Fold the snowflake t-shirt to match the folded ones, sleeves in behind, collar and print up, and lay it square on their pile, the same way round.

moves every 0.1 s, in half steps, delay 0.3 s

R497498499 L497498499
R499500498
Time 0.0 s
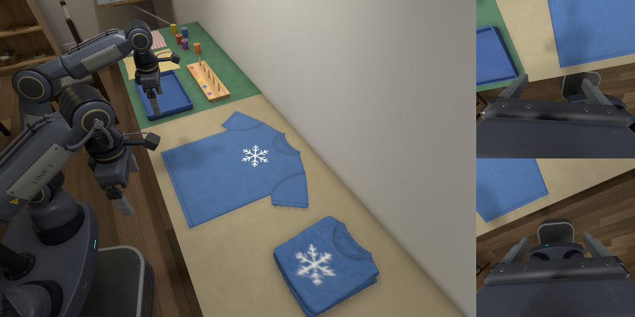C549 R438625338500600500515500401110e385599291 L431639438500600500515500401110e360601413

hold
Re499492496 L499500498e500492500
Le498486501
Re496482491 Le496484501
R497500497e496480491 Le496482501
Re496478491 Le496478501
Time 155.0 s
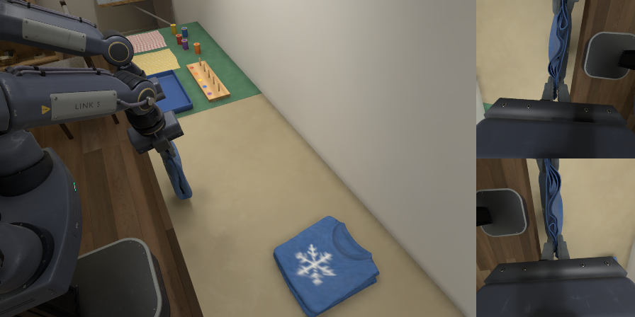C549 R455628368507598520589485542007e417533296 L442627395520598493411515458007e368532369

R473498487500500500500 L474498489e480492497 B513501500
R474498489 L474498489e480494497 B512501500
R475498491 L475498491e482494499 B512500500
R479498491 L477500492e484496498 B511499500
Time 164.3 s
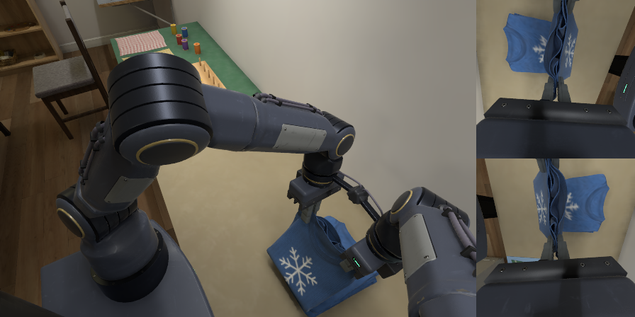C549 R557639301484598508586510551007e529541240 L541639327499598483415490449007e482541305

R523516515499500503500 L525518514497500503500
R523516515497500503500 L522518513497500503500
R523518515497500503500 L521518515497500503500
R522520513497500503500 L521518515499500503500
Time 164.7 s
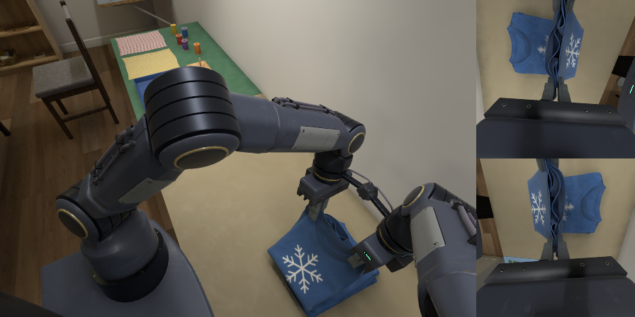C549 R562643304481598506585513551007e535546245 L547643330497598481415487449007e489547308

R522520513499500503500 L522520513499500503500
R522522511 L522522511499500503500
R520524513499500503500 L520524513e530536512
R520524512 L520524513499500503500
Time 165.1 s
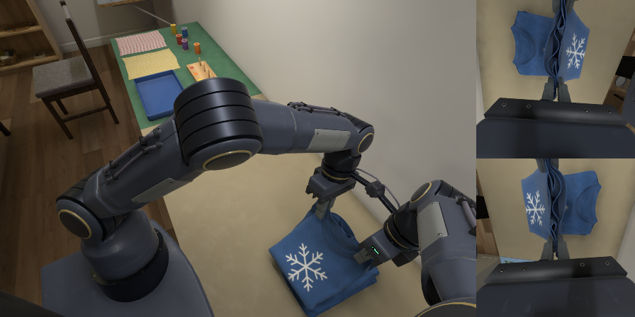C549 R568647307479598504585516550007e539551249 L552647334494598479415484450007e495552312

R518524512 L520524512
R517524510498500501500 L517526510498500501500
R517524510 L514524509498500501500
R516524509 L515524511
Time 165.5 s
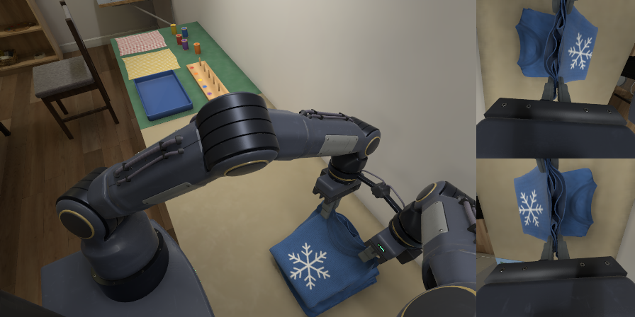C549 R572651310477597504585518550007e543557253 L556651336492597478415482450007e500559314

R514524507501500502500 L514524509
R514524507 L512524508
R512524508500500500500 L511524506
R512522508 L512524508
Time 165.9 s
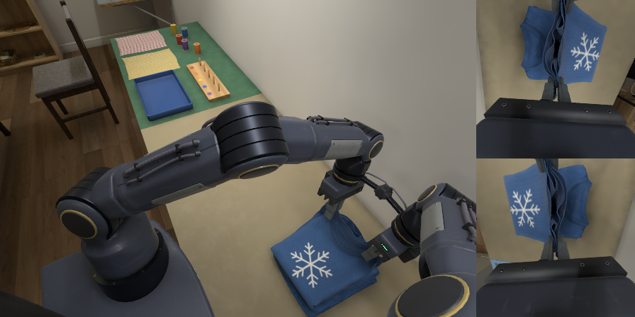C549 R577657312476597503584519550007e546563257 L561657339491597477416481450007e505565317

R509522507 L511522506
R509524505 L509522505
R509520505 L507520506
R506520504 L506520504
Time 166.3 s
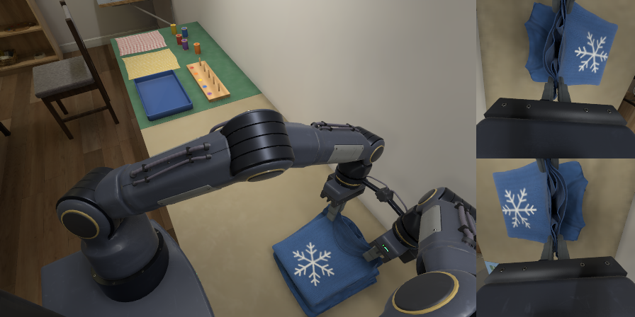C549 R579662314476597503584520550007e548569260 L563662340491597477416481450007e507570320

R506518504 L506518504e512528504
L503510503
R500502500
hold
